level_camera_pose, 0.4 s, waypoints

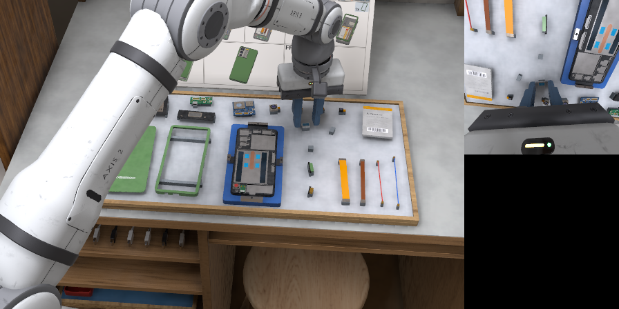R 129 871 929, 0 100 0, -99 0 -14, 25. Base. Camera 912, -1 72 69, 100 1 0
R532718482500600500401500486025 B500500500

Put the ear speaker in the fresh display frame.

R532719482500600500401500487000 B499500500
